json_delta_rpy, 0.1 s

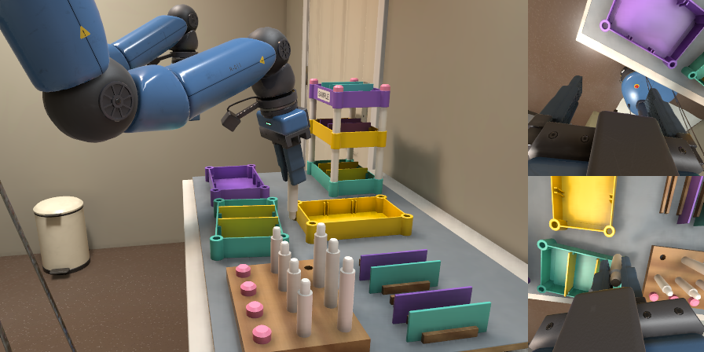R 541 -28 161, 25 1 -97, 1 -100 0, 18. L 488 412 217, 0 0 -100, 0 -100 0, 94. Base. Camera 138 -688 394, 44 85 -29, 89 -46 0

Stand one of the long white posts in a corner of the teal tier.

{"right": {"position": {"x": 6.7, "y": 23.1, "z": 1.2}, "grip": 0.00}}
